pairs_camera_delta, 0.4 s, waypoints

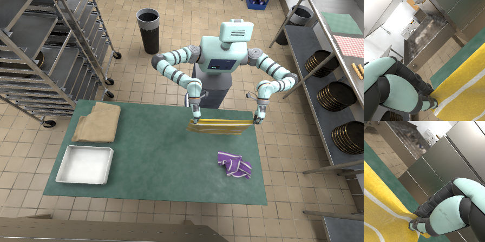R 82 0 954, -5 60 80, 10 79 -60, 0, tips 14 29 106, 18 42 105, 3 43 106. L 441 5 979, -6 61 79, -3 -79 61, 0, tips 12 -32 105, 18 -42 106, 5 -42 105. Base. Camera 1147, 7 -43 -90

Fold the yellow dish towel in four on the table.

R: position x=+1 y=+0 z=+0 rotation rx=+0.0 ry=-0.2 rz=+0.1 grip=-1 thumb thumb_x=+1 thumb_y=+25 thumb_z=-10 index index_x=-2 index_y=-15 index_z=-6 middle middle_x=+1 middle_y=-7 middle_z=-4 | L: position x=+2 y=+0 z=+0 rotation rx=+0.0 ry=-0.2 rz=+0.1 thumb thumb_x=+3 thumb_y=-24 thumb_z=-10 index index_x=-2 index_y=+14 index_z=-7 middle middle_x=+0 middle_y=+7 middle_z=-4 | base forward=+1 left=-55 turn_left=-0.8
